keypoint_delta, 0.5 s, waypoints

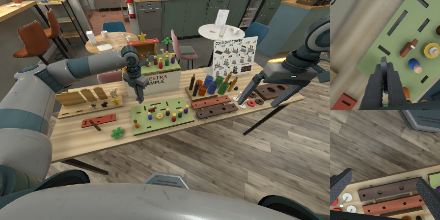R 396 358 309, 0 100 0, -99 0 11, 128. L -150 498 467, 0 100 0, 87 0 -49, 9. Base. Camera 638, 0 80 60, 100 0 0

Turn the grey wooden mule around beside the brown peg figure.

R501500500499501500499500500 L628525501484499497520499507 B500500500
